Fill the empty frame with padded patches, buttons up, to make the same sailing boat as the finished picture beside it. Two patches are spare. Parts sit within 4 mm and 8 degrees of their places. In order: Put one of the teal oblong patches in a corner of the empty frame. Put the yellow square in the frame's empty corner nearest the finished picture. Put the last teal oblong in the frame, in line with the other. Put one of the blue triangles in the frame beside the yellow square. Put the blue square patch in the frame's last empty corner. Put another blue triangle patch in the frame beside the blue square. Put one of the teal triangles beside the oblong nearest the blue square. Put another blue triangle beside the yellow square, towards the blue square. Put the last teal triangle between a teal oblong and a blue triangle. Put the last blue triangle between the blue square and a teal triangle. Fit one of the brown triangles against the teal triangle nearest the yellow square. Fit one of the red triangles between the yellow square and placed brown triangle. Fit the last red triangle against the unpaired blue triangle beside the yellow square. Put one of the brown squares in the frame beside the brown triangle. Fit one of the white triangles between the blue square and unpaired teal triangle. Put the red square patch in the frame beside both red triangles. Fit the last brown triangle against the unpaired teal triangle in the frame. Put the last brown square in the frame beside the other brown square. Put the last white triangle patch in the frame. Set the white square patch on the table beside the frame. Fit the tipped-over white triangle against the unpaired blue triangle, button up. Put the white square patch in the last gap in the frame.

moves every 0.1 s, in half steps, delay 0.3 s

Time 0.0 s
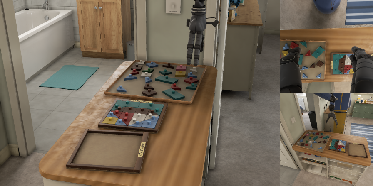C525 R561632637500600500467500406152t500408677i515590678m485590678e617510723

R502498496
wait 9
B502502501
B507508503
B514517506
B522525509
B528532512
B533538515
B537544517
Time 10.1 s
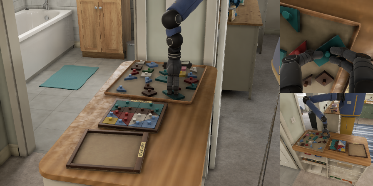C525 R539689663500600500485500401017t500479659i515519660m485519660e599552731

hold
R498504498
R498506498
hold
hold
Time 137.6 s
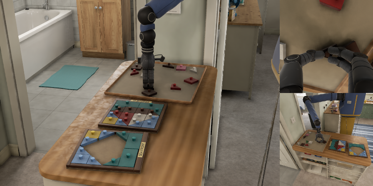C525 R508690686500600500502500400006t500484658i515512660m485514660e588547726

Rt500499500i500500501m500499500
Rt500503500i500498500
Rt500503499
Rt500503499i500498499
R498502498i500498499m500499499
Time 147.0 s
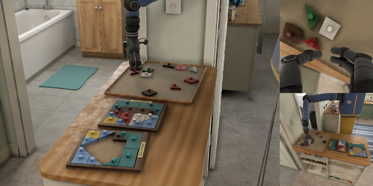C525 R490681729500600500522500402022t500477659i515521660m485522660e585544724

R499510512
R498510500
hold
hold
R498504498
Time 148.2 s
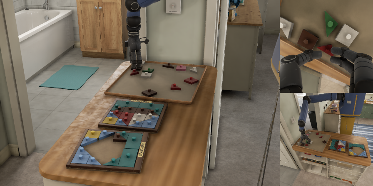C525 R490683738500600500523500403022t500477659i515521660m485522660e586546725

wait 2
R496510496t500505500i500495500m500495500
R496518496
R496526496i500495500m500495500
R498530498t500503500i500495500m500495500
R498526498t500503500i500495500m500495500
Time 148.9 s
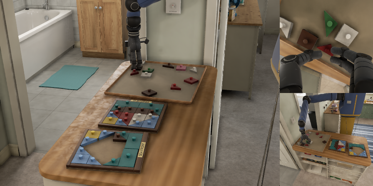C525 R490684738500600500523500403018t500479659i515519660m485520660e585547724

R498518496t500503500i500495500m500495500
R498508496t500504500i500495500m500495500
Rt500504500i500495500m500495500
Rt500499500i500499500m500498500
Rt500501499i500499499m500499499
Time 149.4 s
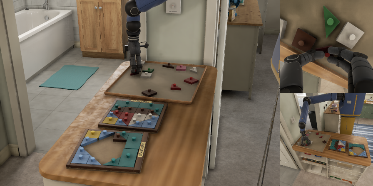C525 R490690738500600500523500403005t500484659i515512660m485512660e584549724

Rt500501498
Rt500503499i500498499m500498499
Rt500503499
hold
hold
R498494498
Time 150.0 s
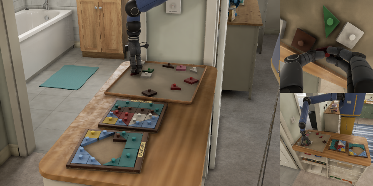C525 R490690738500600500523500403002t500485658i515510660m485510660e584549724

R498484496
R498472494e510494506
R499466488500502500500e512488507
R495466472500504500500
R492472452500504498500
R487482423500508498500
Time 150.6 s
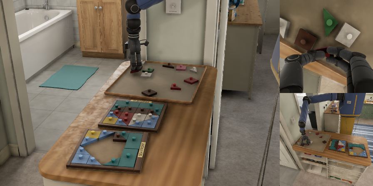C525 R490684737499600500522501403002t500486658i515510660m485510660e586545725

R484492399500510498500
R483500381500512498500e482508491
R482504373498514498500e480508491
R480504371498514500500e477510487
R482504371498512500500e475512485
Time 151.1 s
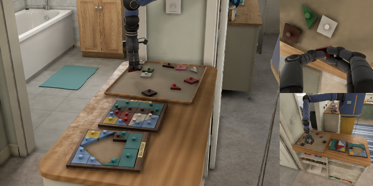C525 R487679715500600501514501401002t500486658i515510660m485510660e582543723

R480502371498512500500e473512483
R482504371498514498500e469516481
R484504371498514498500e467520477
R480500371498512500500e465510474
R484506371500512500500e463512472
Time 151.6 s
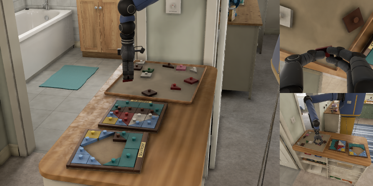C525 R483679680500600501502501400002t500486658i515510660m485510660e570545715

R482502371500514500500e461512468
R482502371498514498500e460514464
R482506373498514498500e460518462
R480502373498512500500e462516462
R480502371498512500500e460518458
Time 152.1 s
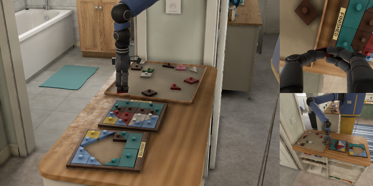C525 R478679645500600501489501401002t500486658i515510660m485510660e553547701

R482504371500514500500e458518452
R482504373500514500500e458514448
R482502373498512500500e462510448
R482504373498512500500
R484508373500512500500
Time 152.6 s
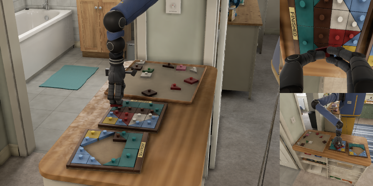C525 R474679610500600501476501403002t500486658i515510660m485510660e535551682

R481506375500512500500
R481506385500512500500e471512441
R484510399500512500500e476508447
R487512421498508500500
R490514444498506502500
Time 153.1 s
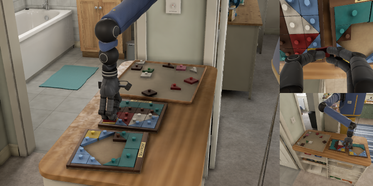C525 R469679576501600500465501406002t500486658i515510660m485510660e521556657

R493514470
R495514484
hold
R498508496
hold
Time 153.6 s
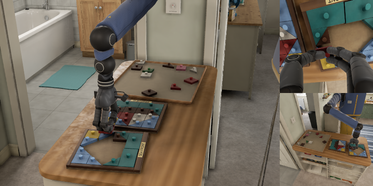C525 R467681563500600500460500408002t500486658i515510660m485510660e517559646

hold
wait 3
R496506500
R496506502502500498500
R498504500
hold
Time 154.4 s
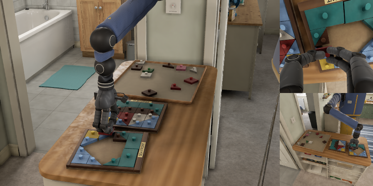C525 R467682563500600500460500408002t500486658i515510660m485510660e517560646

hold
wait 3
R496512500
R496520500
R496528500
R496530498
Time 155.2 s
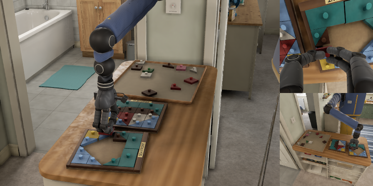C525 R467683563500600500460501408002t500486658i515510660m485510660e517560646

R498526498
R498520500
R498514504
R498512506
hold
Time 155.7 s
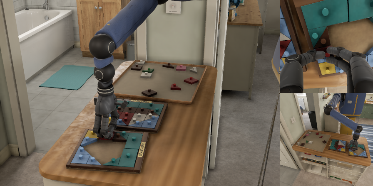C525 R467689563500600500460501408002t500486658i515510660m485510660e517564645

R498508500
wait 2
R498508498
Rt500500499i500501499m500502499
Rt500495500i500507500m500508500
R496504500t500492500i500511500m500511500
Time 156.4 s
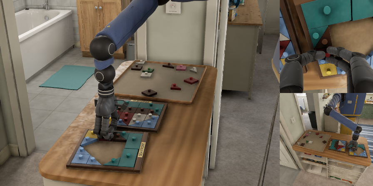C525 R467690564500600500460501408001t500486658i515510660m485509660e518564645

R496496498t500492501i500511501m500511501
R498486498t500494501
R500476500t500498500i500503500m500503500
R502470506
R511470521500498500500
R522476539500496500500m500499500
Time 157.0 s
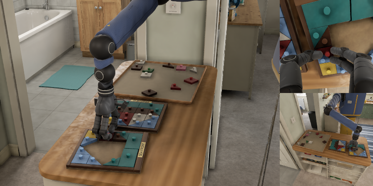C525 R467687564500600501460501408022t500477659i515522660m485522660e518563646

R539484566500492500500e540476598
R552492586500490498500e553478616
R562498601500490498500e566484629
R567504609500490498500e578486636
R567504613500488498500e586484634
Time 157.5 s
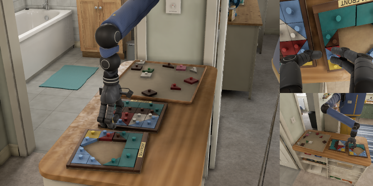C525 R475680576499600501464500407022t500477658i515522660m485521660e524557663

R569506613500488498500e593488628
R567502611500488498500e601488624
R569504613500488498500e611492623
R569504613500488498500e617490617
R569504611502488498500e623492611
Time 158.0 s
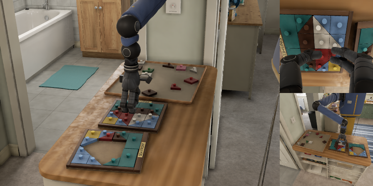C525 R494680606499600500474500403022t500477658i515522660m485521660e544553692

R567500611502488498500
R569504613500488498500
R569504613500488498500e646490594
R567504613502490500500e648488585
R567504611502490498500e653496577
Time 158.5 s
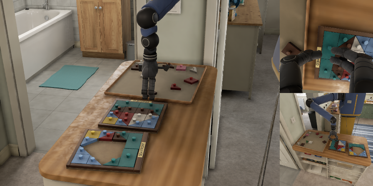C525 R514680638500600500486500401022t500477658i515522660m485521660e572552717

R567504609502488498500e657500569
R562506601502490498500e648500556
R552508588500492498500e634502544
R539508568500492500500
R528510549502494500500
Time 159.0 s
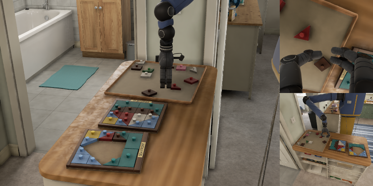C525 R533680669500600500497500400022t500477658i515522660m485521660e605549733

R515512527
R504512510
R498510502
hold
hold
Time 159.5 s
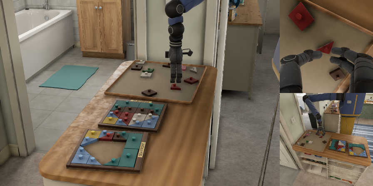C525 R542682683500600500502500400022t500477658i515522660m485521660e619550737

hold
hold
hold
hold
R496502496
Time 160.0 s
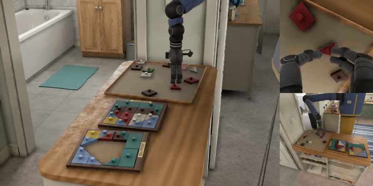C525 R542683684500600500502500400022t500477658i515522660m485521660e619550737

R496500496
hold
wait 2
R496512498t500505500i500495500m500495500
R496520498
R496528498m500495500
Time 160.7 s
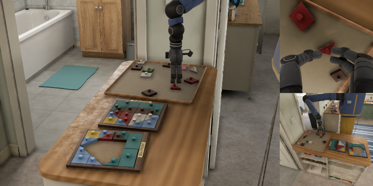C525 R542682684500600500502500400022t500477658i515522660m485521660e619550737

R496532498t500503500i500495500m500495500
R496526498t500503500i500495500m500495500
R498518498t500503500i500495500m500495500
Rt500504500i500495500m500495500
Rt500504500i500495500m500495500
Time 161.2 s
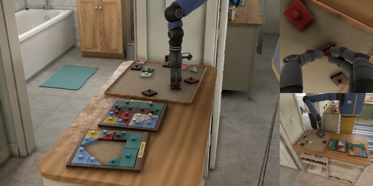C525 R542688684500600500502500400010t500482658i515516660m485514660e616553736

Rt500499500i500501500m500501500
Rt500500499i500500499m500500499
Rt500501499
R496504498t500502499i500498499m500498499
Ri500498500
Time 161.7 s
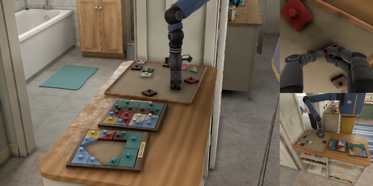C525 R542690684500600500502500400004t500485659i515512660m485510660e617553736

hold
R498502498
R498494498
R496484498
R496472496500498500500
R494466490500496498500e534486509
R483466475500492498500e512482505
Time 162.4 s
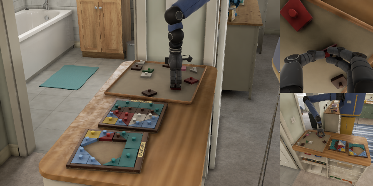C525 R542688684500600500502500400003t500485658i515511660m485509659e617552736

R470472457500486498500
R455482436500480500500
R442490417500472500500
R432498403500466498500
R427502395500464498500e409498464
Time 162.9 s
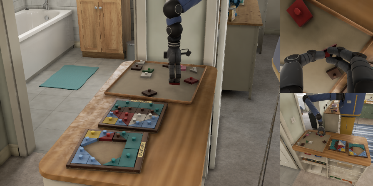C525 R538680677500600500510500401003t500485658i515511660m485509659e609549734

R425502393500462500500e410494458
R427502393500462502500e418498456
R427500393500462502500e422502453
R429500391500462500500e424504451
R427502393500464500500e426506447
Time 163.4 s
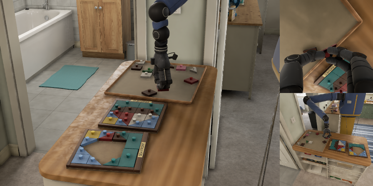C525 R519679651500600500542500409003t500485658i515511660m485509659e576548719

R427504393500464500500e430502443
R427502393500462500500e435500441
R427502393500462502500e439500435
R427502395498462502500
R427502395498464500500
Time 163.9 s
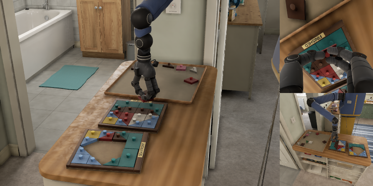C525 R501679624500600501568500427003t500485658i515511660m485509659e553548701

R427504395500464500500e447498428
R425504395500462502500
R427504393500462502500
R429504395500462502500
R427504395500464502500e462488416
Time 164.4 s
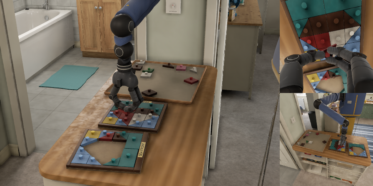C525 R480678592500600500591500459003t500485658i515511660m485509659e527548669

R426504397500464502500
R432506403500466502500
R442510415500470502500
R453512436500478502500
R466514454500484502500
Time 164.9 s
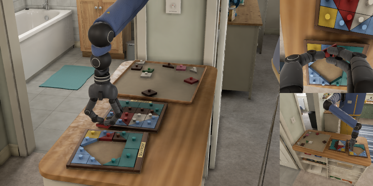C525 R460679564500600500600500493002t500485658i515511660m485509659e514548637

R479516475500490502500
R489514487
R494510496
R496508498
hold
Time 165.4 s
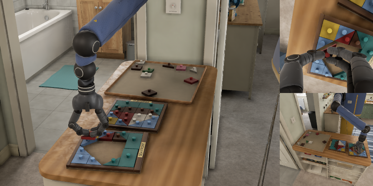C525 R451681551500600500599500510002t500485658i515511660m485509659e511550623

hold
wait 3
R498506502
hold
hold
hold
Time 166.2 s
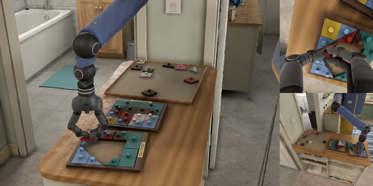C525 R451682550499600500600501510002t500485658i515511660m485509659e511551623

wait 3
R498512498
R498522498
R496528498
R496530500
R496526500
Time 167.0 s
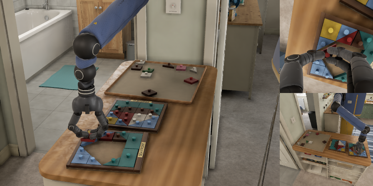C525 R451684551499600500600501510002t500485658i515511660m485509659e511552623

R496520498
R494514498
R494512500
hold
R496508500t500502499
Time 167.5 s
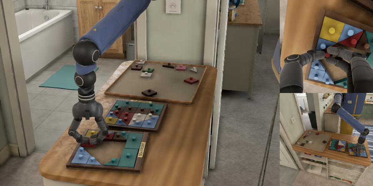C525 R450689551499600500600501510002t500485658i515511660m485509659e511555622

hold
hold
hold
R498508498t500501499i500499499m500500501
R498510498t500497500i500504500m500505501
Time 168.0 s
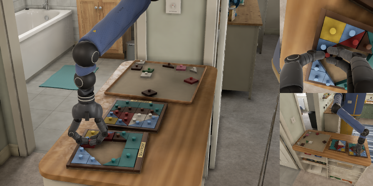C525 R450690551499600500600501510002t500485658i515511660m485509659e511556622

R498508500t500493501i500509501m500510501
R498504500t500492501i500510501m500512501
R498496498t500493501i500510501m500511501
R498488498i500507501m500508501
R498476500t500499500i500502500m500502500
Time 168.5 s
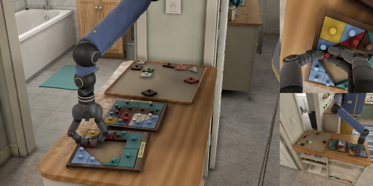C525 R450690551499600500600501510015t500480658i515517660m485517660e511556622

R500468506i500499500
R509468522t500501500m500498500
R518476543500498498500
R533486572
R544492596500498498500
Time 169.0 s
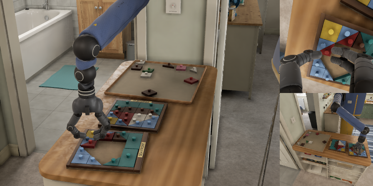C525 R451682553499600500600501510023t500476659i515522660m485522660e512551627

R553498612500498500500
R559504619500496498500e556476647
R559506621e562474641
R557504621500498498500e570476639
R559504621500498498500e576482633
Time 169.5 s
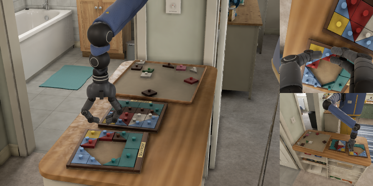C525 R465680580499600500599501513022t500477659i515522660m485521660e520545655

R561504621500496498500e584484632
R559504623
R559502623500498498500
R559504621500498498500e603490617
R559504621502496498500e607486611
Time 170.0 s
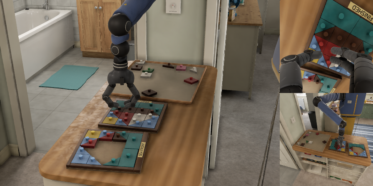C525 R480680610499600500599501515022t500477659i515522660m485521660e534541679

R559504621e614492605
R559504619502498498500e620502601
R553506608500498498500e628528600
R544504596500498500500e620528585
R537514576e595520562
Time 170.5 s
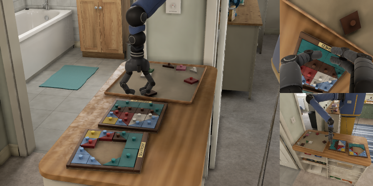C525 R499680648499600500598501518022t500477659i515522660m485521660e563539710

R524512551502498498500
R511512528
R503514512
R500510502
R498506500
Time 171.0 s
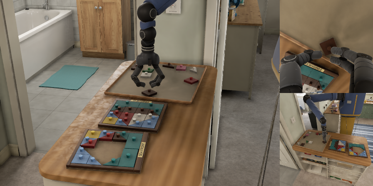C525 R508682666499600500598501519022t500477659i515522660m485521660e580542721

hold
R496504498
hold
hold
hold
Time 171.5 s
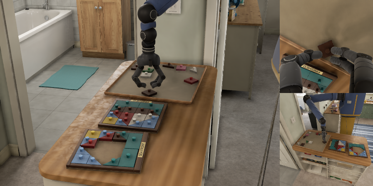C525 R509683667500600500598500519022t500477659i515522660m485521660e580543722

R498502498
hold
hold
hold
R498502496
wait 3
R498510498t500504500i500495500m500495500
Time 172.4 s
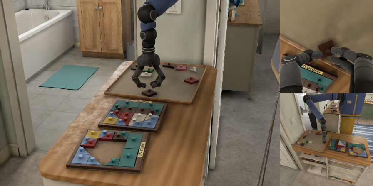C525 R509683667500600500598500519022t500477659i515522660m485521660e580543722

R498520498
R498528498t500504500i500495500m500495500
R496530498t500503500i500495500m500495500
R498526498t500503500i500495500m500495500
R498520498t500504500i500495500m500495500
Rt500504500i500495500m500495500
